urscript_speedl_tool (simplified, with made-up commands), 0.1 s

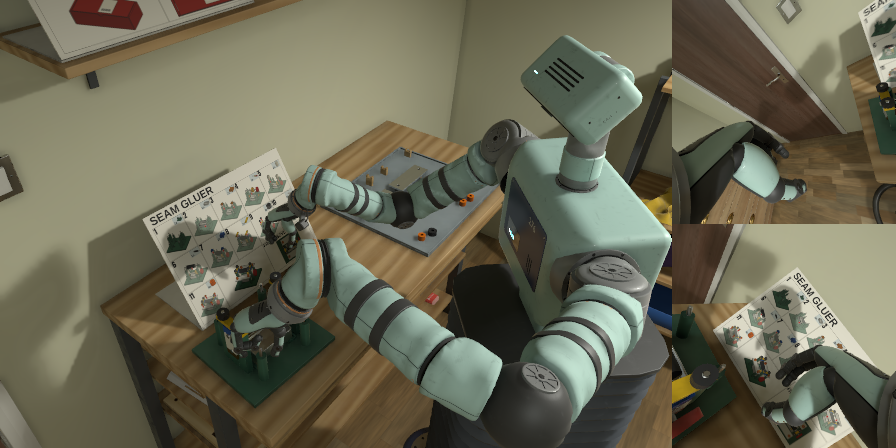R -130 800 974, 0 100 -1, -89 0 45, 32, tips 13 17 105, 20 62 105, 5 61 105. L -118 646 526, 0 100 0, 100 0 4, 21, tips 13 -16 104, 13 -62 105, 5 -37 62. Base. Camera 992, 0 61 79, 100 0 0

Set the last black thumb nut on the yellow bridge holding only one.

right: speedl(in_tool([-0.231, 0.056, 0.008, 0.00, 0.02, -0.12]), a=5)
right: rq_move(155)
right: set_thumb([0.000, 0.000, 0.000])
right: set_index([0.000, 0.000, 0.000])
right: set_middle([0.000, 0.000, 0.000])
left: speedl(in_tool([0.003, -0.001, 0.000, 0.00, 0.00, 0.00]), a=5)
left: rq_move(189)
left: set_thumb([0.000, 0.000, 0.000])
left: set_index([0.000, 0.000, 0.000])
left: set_middle([0.000, 0.000, 0.000])
set_base([0.000, 0.000, 0.00])
